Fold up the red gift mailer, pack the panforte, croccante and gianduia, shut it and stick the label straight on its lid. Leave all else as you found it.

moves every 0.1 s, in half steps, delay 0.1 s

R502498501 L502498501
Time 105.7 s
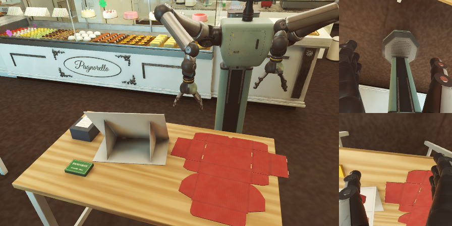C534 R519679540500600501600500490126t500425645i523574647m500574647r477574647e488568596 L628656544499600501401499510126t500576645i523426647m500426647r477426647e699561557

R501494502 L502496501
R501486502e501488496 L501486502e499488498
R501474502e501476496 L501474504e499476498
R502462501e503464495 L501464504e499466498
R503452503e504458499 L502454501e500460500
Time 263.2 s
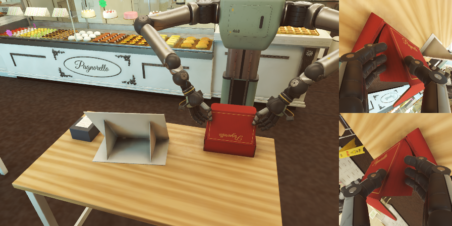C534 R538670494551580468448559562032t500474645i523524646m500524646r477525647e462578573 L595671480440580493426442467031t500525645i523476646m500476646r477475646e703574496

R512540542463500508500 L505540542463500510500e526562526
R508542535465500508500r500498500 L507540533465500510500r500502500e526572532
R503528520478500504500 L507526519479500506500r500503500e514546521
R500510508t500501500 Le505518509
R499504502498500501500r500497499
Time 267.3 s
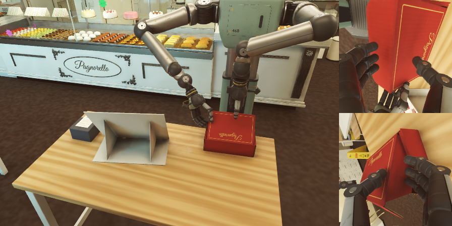C534 R540679502547570446443571543031t500475645i523524646m500524646r477524646e460587585 L574668503501600504478504403061t500541645i523462646m500462646r477461646e638564485

L505518509
Rt500501500r500498500 L504506505
hold
hold
Rr500498500 L502504501490500503500i500501500m500501500r500501500
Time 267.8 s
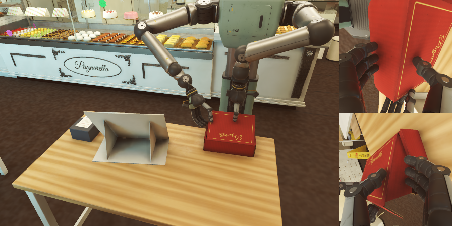C534 R540679502547570446443571543031t500475645i523524646m500524646r477524646e460587585 L574673506501600504478504403062t500541645i523462646m500462646r477461646e637567485

L503510503483500505500i500505500m500505500r500504500
L503512503479500506500r500505500
Rt500500501r500498500 L503512503477500506500i500505500m500499500r500505500
Rt500499500 L503514503476500504500i500505500m500498500r500505500
Rr500497500 L502514501478500504500t500494500i500502500m500503500r500502500
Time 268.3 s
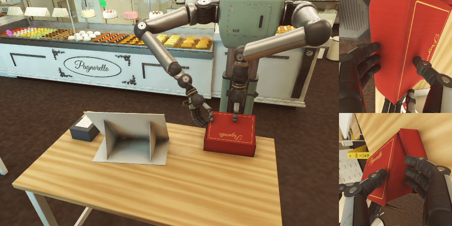C534 R540679502547570446443571542031t500475645i523524646m500524646r477525647e460587585 L574676506497599486478486403059t500541645i523466646m500464647r477465646e632568486

L504514501476500504500t500493500
L504514501476500504500i500501500m500505500
Rr500496499 L504514501477500506500t500494500i500503500m500504500r500503500
L504514499475498507500i500504500m500504500r500504500e453506519
L504514499474498505500i500505500m500505500r500505500e438498523
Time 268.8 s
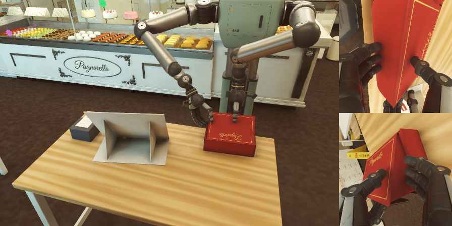C534 R540679502547570446443571543032t500474645i523524646m500524646r477525647e460587585 L574679506493594468479467408052t500536645i523467647m500467647r477467646e625570488

Rr500496499 L502512499476500504500t500495499e436494530
Lt500495499i500504499m500504499r500504499e462494519
L501502498496500501500t500495499r500504499
Li500503500
L502500499r500503500
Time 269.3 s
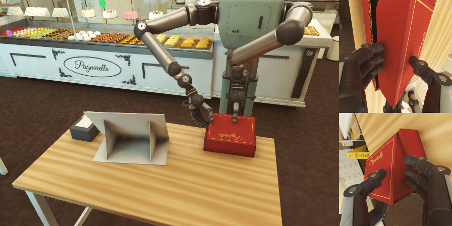C534 R540679502547570446443571542032t500474645i523524646m500524646r477524647e460587585 L574681505490588453481452414045t500533644i523472646m500471646r477471646e614569493

Rr500496498 Lt500496500m500502500
R487488506e496486509 L503504503
R456464514e486464541 L502512508
R431448521r500500501 L504516515502502499500r500502500
R423446530r500503501 L506516523504502499500t500497500m500501500r500501500
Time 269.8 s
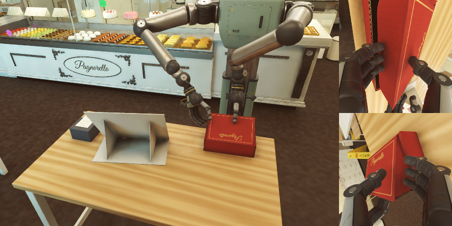C534 R536676503546570446443571542032t500474645i523524646m500524646r477521645e459583589 L574682506489588453481452414043t500533644i523472647m500472646r477472646e613570494

R423448530r500503501 L508518529506500498500t500498500i500501500m500500501
R423448530 L509520531t500499500i500496500m500497500r500497500
R440458525 L509524526502500499500t500498500i500496500m500497500
R472478512 L508530521
R495494504 L506534513t500496500
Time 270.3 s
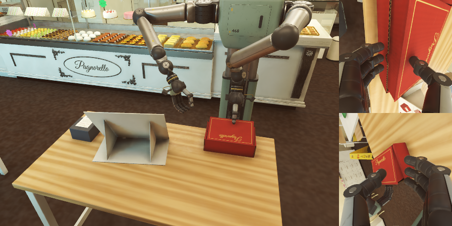C534 R515662511547570445444571542032t500474645i523524646m500524646r477523646e457575612 L575687512490589456480455413046t500535645i523471647m500470646r477470646e611575495

L504530507
L503526503t500495500
L503520503
L502514501
L503508503
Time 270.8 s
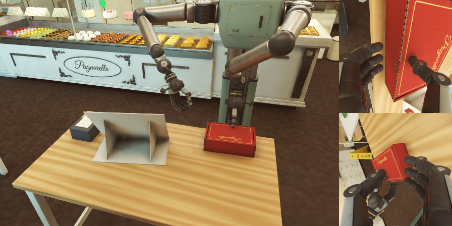C534 R514662511547570446443571542032t500474645i523524646m500524646r477523646e457575613 L576695514490589456480455413046t500533645i523470647m500469646r477469646e610582497

Lt500495499
hold
hold
Lt500493499
L502502501
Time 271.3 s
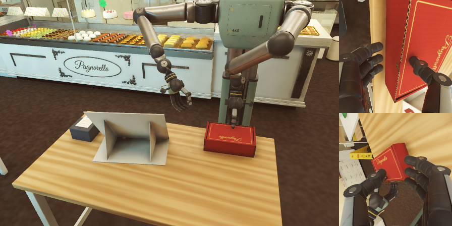C534 R514662511547570446443571542032t500474645i523524646m500524646r477523646e457575613 L576695514490589455480454414047t500534645i523470647m500469646r477469646e609582497

L502478499
L501450498t500493499
L503432495t500498500
L503432495t500502501
L501454498t500504501
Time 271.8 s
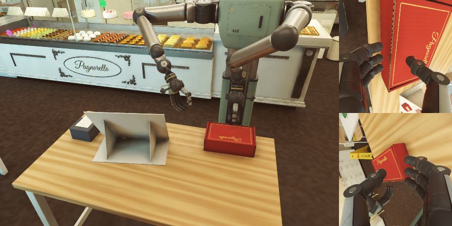C534 R514662511547570446443571542032t500474645i523524646m500524646r477523646e457575613 L576685513490589456480455413041t500528644i523470647m500469646r477469646e611575495

L502484499
hold
hold
R487502504507512481500t500501500i500499500m500499500r500499500 L532494466503514497500t500498500i500501500m500501500r500501500e556476470
R473504507515524463500t500504500i500496500m500496500r500497500 L562490431509528493500t500495500i500505500m500505500r500504500e625456443
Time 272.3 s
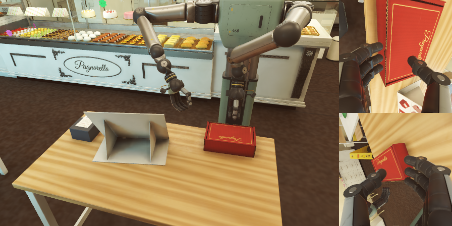C534 R513662511548568446449573546032t500474645i523524646m500524646r477523646e457575614 L578681510489590457476456414044t500532645i523470647m500470646r477469646e616569492

R469506509519528457500t500507498i500497499m500497499 L577490417511534493500t500491500i500508500m500508500r500508500e663452443
R471506508519528457500t500501500i500500501m500499500r500499500 L577490417512534492500t500490500i500511500m500510500r500510500e669460459
R469506509517528458500t500501500i500501500 L571490420512534492500t500495500i500505500m500505500r500506500e680488477
R463506510517528456500t500509497i500495499m500495499r500495499 L569488419511534495500t500495500i500505500m500505500r500504500e687512494
R466506512515528456500t500500501i500499500m500500501r500499500 L569490421511534493500t500497499i500502500m500501500r500501500e665524512
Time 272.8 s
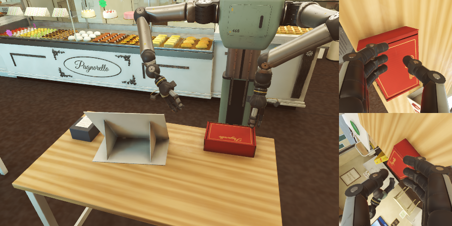C534 R504664513560556442495574567024t500479644i523521646m500521646r477521646e458575617 L597678487484594471447467422025t500522645i523479647m500479646r477479646e663563483

R468506511517528456500t500502500i500499500m500499500r500499500 L572490416509534493500t500489496i500506498m500505498r500505498e633512522
R469506509517528458500t500496502r500501501 L572490416509534493500t500499500i500502500m500502500r500502500e603504526
R469506509517528458500 L570490416509534493500t500496499i500502500m500502500r500502500e573502523
R468506511517530456500 L572490414510534491500t500491497i500505499m500505499r500505499e551494519
R469506509517528456500t500499500 L570490416510534491500t500503501i500499500m500500501r500501500e530492512
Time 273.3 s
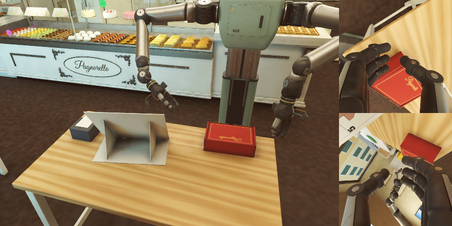C534 R495665515563542435538557573023t500479645i523520646m500520646r477520647e458577617 L615677466484597483425477438017t500517644i523483646m500482646r477482646e687564488

R469504509517528458500 L570488416509532493500m500499501r500499501e521502509
R470506510517528458500 L568490423509530493500i500497501e502504501
R470504510517530456500 L542494455505520495500r500499501
R469504509517530456500 L515496486
R470506510517528456500
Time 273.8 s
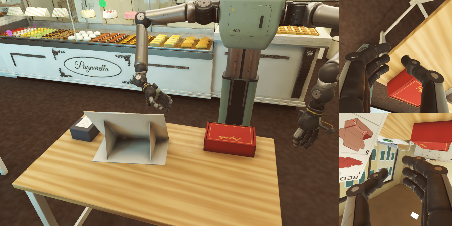C534 R486667517559529424573521565024t500478645i523520646m500520646r477520647e458580616 L630675448487599494411486457019t500519645i523482647m500482647r477482647e692564490

R470504510515528458500
R471504508515528458500
R469504509517530456500
R470504510517528456500
R468504511517528456500
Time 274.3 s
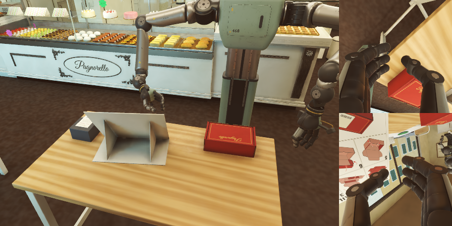C534 R477668519547521414588478543024t500478645i523520646m500520646r477520647e459585615 L630674448487599494411486457020t500520645i523482647m500482647r477482647e692564490

R468506511517528456500
R465506510519528455500
R462506513519526455500
R458504514517526456500
R454506515517526456500
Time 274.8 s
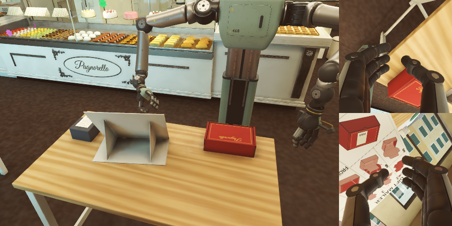C534 R465670522531520407574433511024t500478645i523520646m500520646r477520647e459587617 L630674448487599494411486457020t500520645i523482647m500482647r477482647e692564490

R448506516519524455500
R441508520518522453500
R432512523518522453500
R418514527516518452500
R405516532514514453500
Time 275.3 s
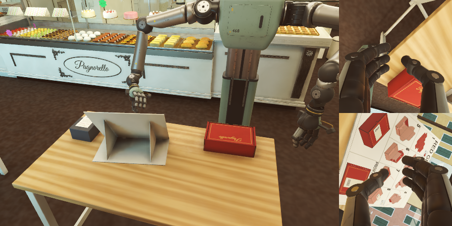C534 R449673526522524406542410487024t500478645i523520646m500520646r477520647e460588618 L630674448487599494411486457020t500520645i523482647m500482647r477482647e692564490

R417514529512510459500
R436510522508508469500
R445508517505506474500
R453506517506506478500e533580491
R473504516e522546498
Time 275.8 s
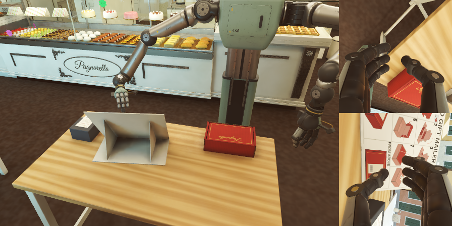C534 R427678533524526406508403475024t500478645i523520646m500520646r477520647e466609613 L630674448487599493411486457020t500520645i523482647m500482647r477482647e692564490

R492500508501502498500e508516500
hold
hold
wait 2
R502494499
hold
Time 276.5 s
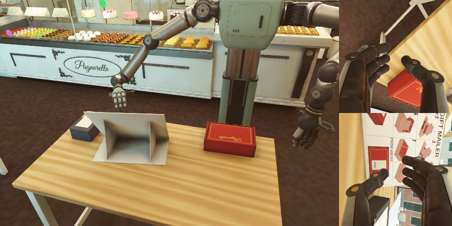C534 R426678534523526406506403475024t500478645i523520646m500520646r477520647e467610614 L630674448487599494411486457020t500520645i523482647m500482647r477482647e692564490

hold
hold
B499497500
B497488501
B494476501
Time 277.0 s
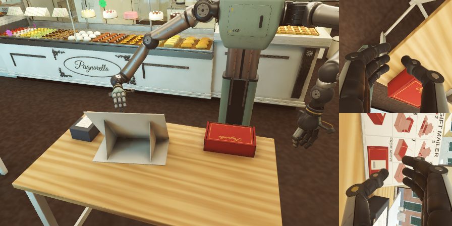C534 R426678534523526406507403475024t500478645i523520646m500520646r477520647e467610614 L630675448487599494411486457020t500520645i523482647m500482647r477482647e691564490

L495496505500500500500 B492464501
B490455501
B488448502
B487445502
B487442502
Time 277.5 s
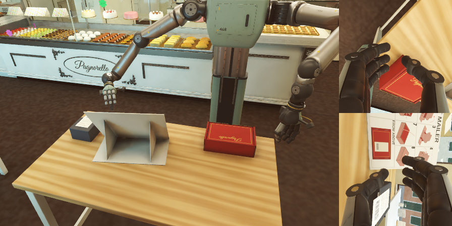C534 R408678544524526406507403475024t500478645i523520646m500520646r477520647e449610623 L612674459487599494411486456020t500520645i523482647m500482647r477482647e674564501

B487443502
B488448502
B489454502
B491462502
L506500500 B494473501
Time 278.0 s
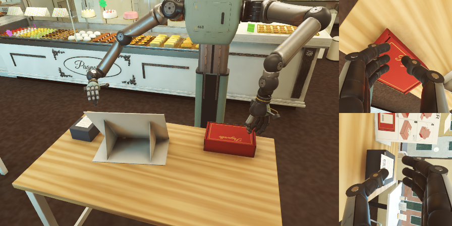C534 R379678558525526407507403475024t500478645i523520646m500520646r477520647e418609639 L585674475488599494412486455020t500520645i523482647m500482647r477482647e645564519

B497485500
hold
hold
hold
hold
